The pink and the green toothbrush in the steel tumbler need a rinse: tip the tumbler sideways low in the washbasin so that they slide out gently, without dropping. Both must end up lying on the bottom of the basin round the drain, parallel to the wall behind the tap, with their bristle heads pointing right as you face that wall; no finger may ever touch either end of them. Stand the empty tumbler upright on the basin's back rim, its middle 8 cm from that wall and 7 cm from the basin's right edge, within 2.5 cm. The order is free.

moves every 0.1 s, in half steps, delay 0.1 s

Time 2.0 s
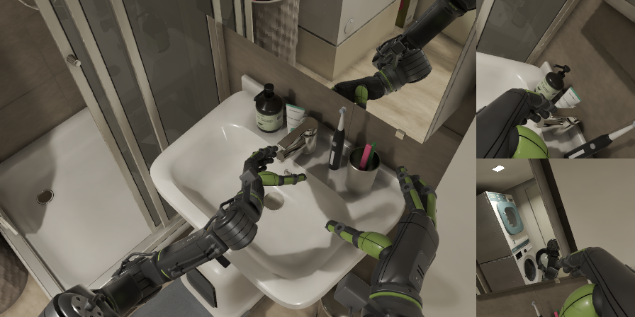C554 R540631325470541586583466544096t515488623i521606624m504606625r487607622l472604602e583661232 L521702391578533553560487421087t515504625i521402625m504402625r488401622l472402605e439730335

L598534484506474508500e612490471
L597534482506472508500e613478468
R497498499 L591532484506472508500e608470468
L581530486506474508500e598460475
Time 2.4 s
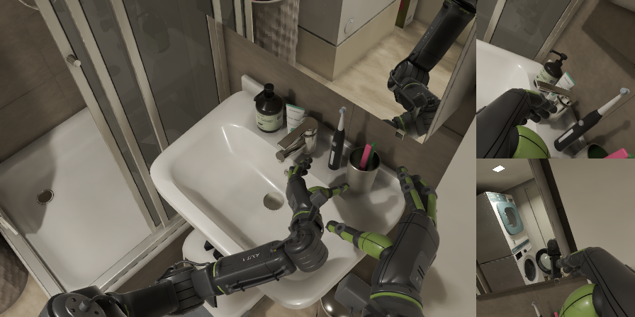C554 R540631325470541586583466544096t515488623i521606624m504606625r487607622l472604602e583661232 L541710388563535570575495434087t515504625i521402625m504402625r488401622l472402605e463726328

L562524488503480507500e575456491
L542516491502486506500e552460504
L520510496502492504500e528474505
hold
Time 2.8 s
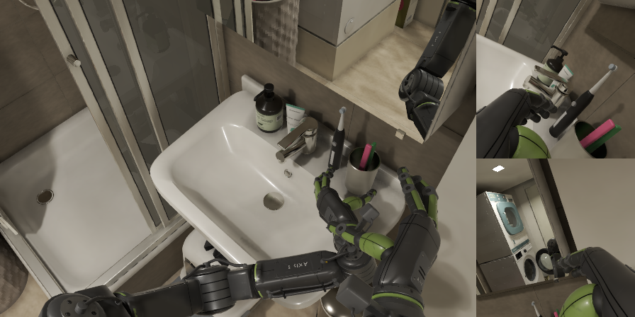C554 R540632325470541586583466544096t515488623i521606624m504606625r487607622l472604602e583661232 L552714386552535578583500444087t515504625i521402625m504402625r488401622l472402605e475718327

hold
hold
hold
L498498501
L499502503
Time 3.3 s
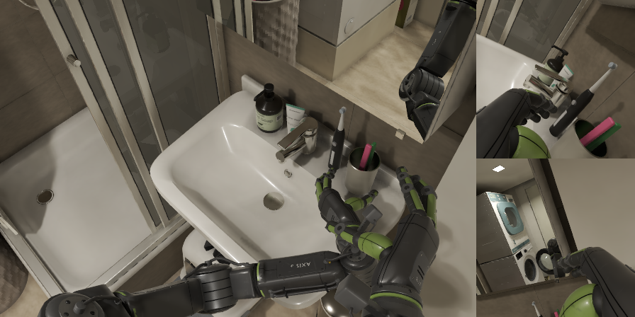C554 R540631325470541586583466544096t515488623i521606624m504606625r487607622l472604602e583661232 L552714386552535577583500444087t515504625i521402625m504402625r488401622l472402605e475718328

L502516506e501492508
L508530514498500501500e503484516
L518536531e514470522
L528534545498500501500e527458521
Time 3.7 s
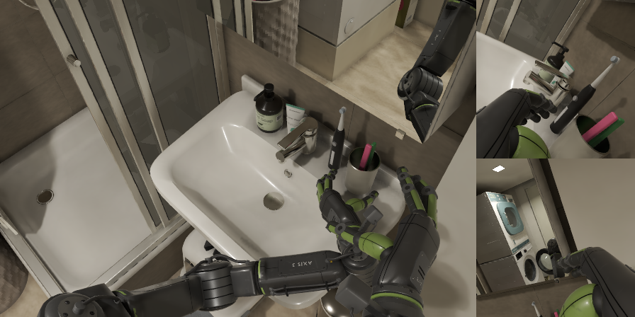C554 R540631325470541586583466544096t515488623i521606624m504606625r487607622l472604602e583661232 L554719389552536577583500444087t515504625i521402625m504402625r488401622l472402605e477715331

L530524548e532452514
L526514541e535454506
L522506530e531460502
L514502522e525468498
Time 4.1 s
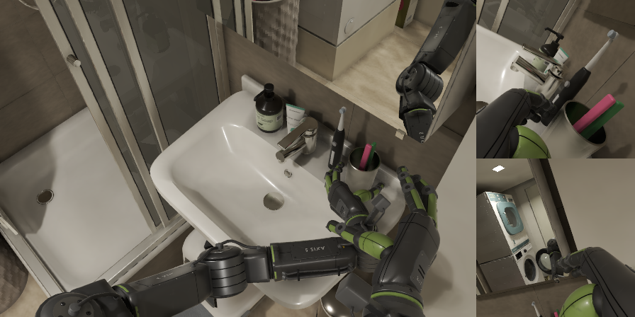C554 R540632325470541586583466544096t515488623i521606624m504606625r487607622l472604602e583661232 L560725399552536577583500444087t515504625i521402625m504402625r488401622l472402605e484705333

L510498518e523472497
L506496515e520476496
L501496508
L498498501
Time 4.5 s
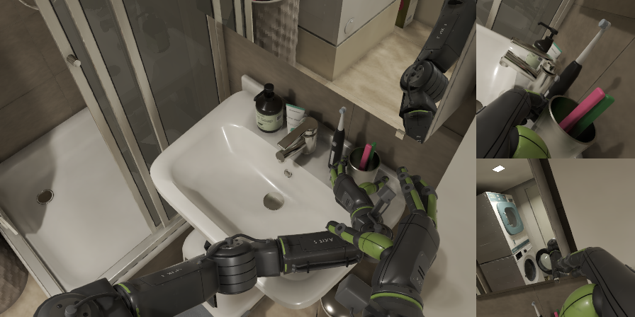C554 R540631325470541586583466544096t515488623i521606624m504606625r487607622l472604602e583661232 L563725403552536577583500444087t515504625i521402625m504402625r488401622l472402605e487701332

L497498499
hold
Lt500496500i500505500m500505500r500505500
hold
Lt500496500i500504500m500505500r500505500
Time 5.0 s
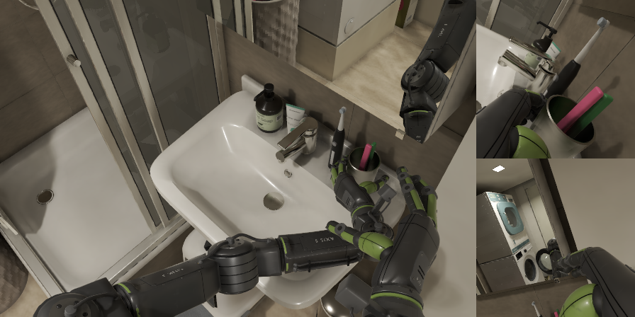C554 R540631325470541586583466544096t515488623i521606624m504606625r487607622l472604602e583661232 L563725403552537577583500444080t515501625i521406625m504406625r488405622l472402605e487701332

Lt500496500i500505500m500505500r500505500
Lt500496500i500499500m500505500r500505500
Lt500496500m500505500r500505500
Lt500496500m500505500r500505500l500497499
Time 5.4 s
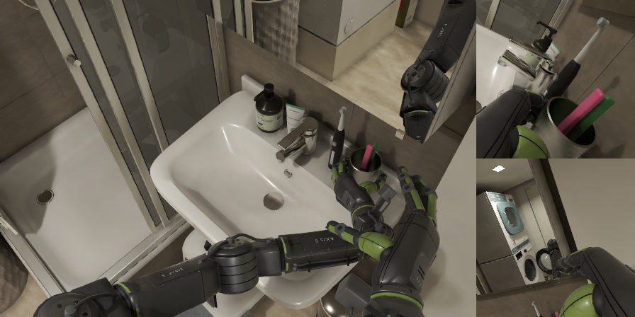C554 R540631325470541586583466544096t515488623i521606624m504606625r487607622l472604602e583661232 L563725403552537577583500444073t515497625i521407626m504411625r488411622l472402605e487701332

Lt500496500m500505500r500505500
Lt500496500m500505500r500505500
Lt499500500m499500500r500501500l500501500
Lt500485500i500508501m500503500r500502500l500501501
Lt501471497i500515501m500507499r500503500l500502501
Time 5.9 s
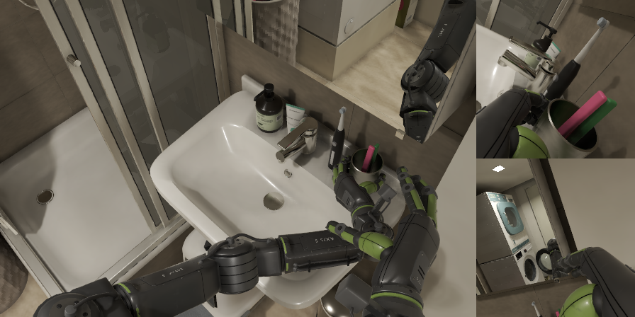C554 R540631325470541586583466544096t515488623i521606624m504606625r487607622l472604602e583661232 L563725403552537577583500444070t515495625i521406626m504414625r488414622l472402606e487701332

L495494498t502463493i499519500m501510498r500505500l500502501
L488480492t501467494m501512498l500501500e487500516
L479466483497498497500t501466492i500517498m501516497r501507500l500501500e475504528
L467462473489496490500t501467493l500502501e467516530
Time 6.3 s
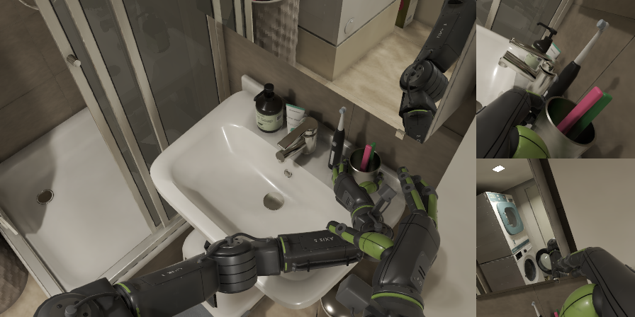C554 R540631325470541586583466544096t515488623i521606624m504606625r487607622l472604602e583661232 L562722402552537577583500444061t516489625i520413626m504413626r487413622l472405607e484701335

L455468467481492482500l500503501e461526521
L450478471477490477500i500515499l500503501
L452490475474488476500l500501500
L453500477473488477500t500466492l500504501
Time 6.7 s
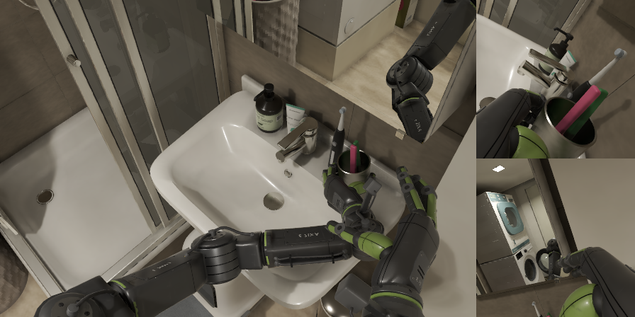C554 R540631325470541586583466544096t515488623i521606624m504606625r487607622l472604602e583661232 L553717395553541574585480450061t516489625i521414626m504413625r487413622l473409608e475708339

L454504479473490477500
L456508484473492477500l500504501
L458508488473494477500
L460510489473494477500e469522505
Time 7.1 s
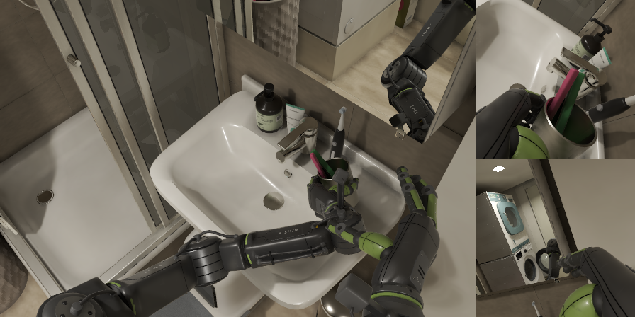C554 R540631325470541586583466544096t515488623i521606624m504606625r487607622l472604602e583661232 L544719390556546569582457463061t516489624i521414626m504413625r487413622l473413609e468714339

L464512492471494478500
L465514494471496478500
L465516494471496478500
L463518496471496478500t499467493l500501500
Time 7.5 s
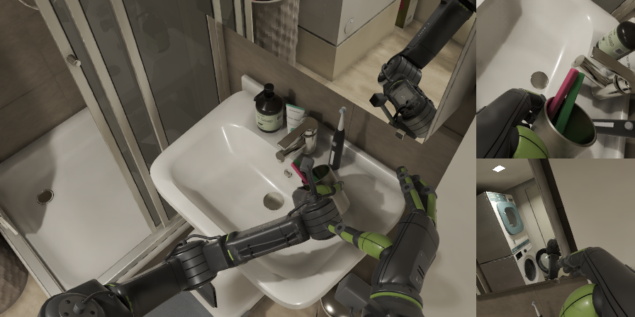C554 R540631325470541586583466544096t515488623i521606624m504606625r487607622l472604602e583661232 L536723388562550560574436477061t516489624i521414626m504413625r488413622l473413609e462719339

L462522497471494478500
L455530498472494480500
L452538501470496482500e458526490
L454540505471496484500e461522491
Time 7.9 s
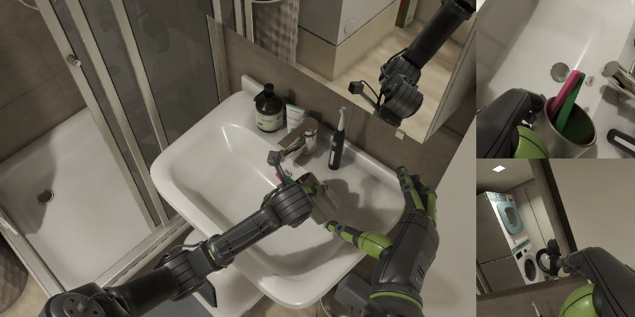C554 R540631325470541586583466544096t515488623i521606624m504606625r487607622l472604602e583661232 L528729388568552551562422496061t516489624i521414626m504413625r488413622l473415609e453726336

L461538506475496487500e469518489
L474532505482496493500e482512493
L485524505488496497500
L494512502493498499500
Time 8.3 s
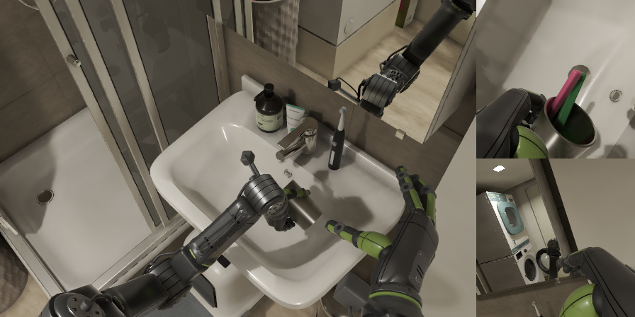C554 R540632325470541586583466544096t515488623i521606624m504606625r487607622l472604602e583661232 L521737389571554545556418511061t516489624i521414626m504413625r488413622l473415609e448729334

hold
hold
hold
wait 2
L497494497
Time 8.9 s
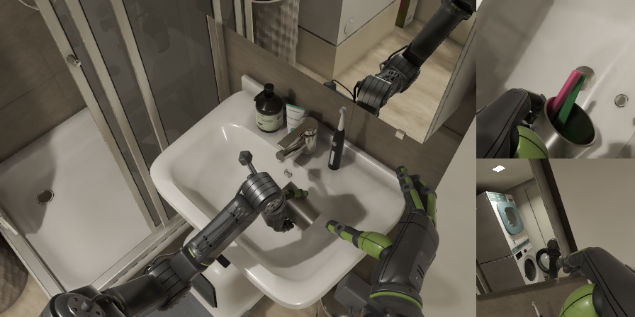C554 R540631325470541586583466544096t515488623i521606624m504606625r487607622l472604602e583661232 L521738389571555544555418513061t516489624i521414626m504413625r488413622l473415609e449729334

hold
hold
hold
L493506505493500499500
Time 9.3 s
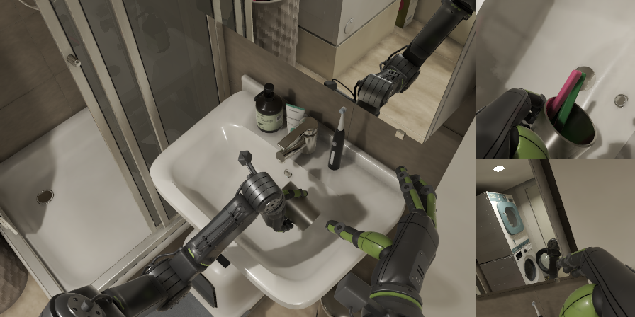C554 R540631325470541586583466544096t515488623i521606624m504606625r487607622l472604602e583661232 L521738389571555544555418513061t516489624i521414626m504413625r488413622l473415609e449729334

L489516514487498499500
L484526522478496499500
L480534528471498498500
L478536529469500498500
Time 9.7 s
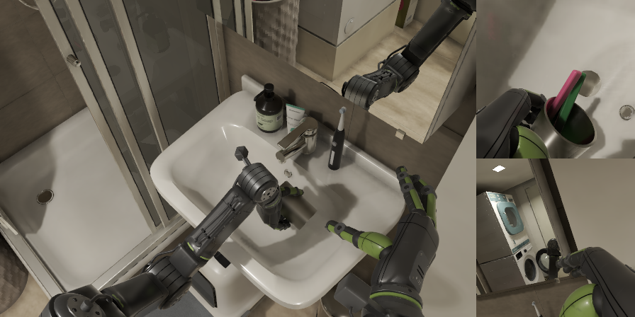C554 R540631325470541586583466544096t515488623i521606624m504606625r487607622l472604602e583661232 L518744393571560536554420527061t516489624i521414626m504413625r488413622l473415609e449727336

L477534527469500498500
L476530526470500496500
L478524525472502495500
L478518520473502494500
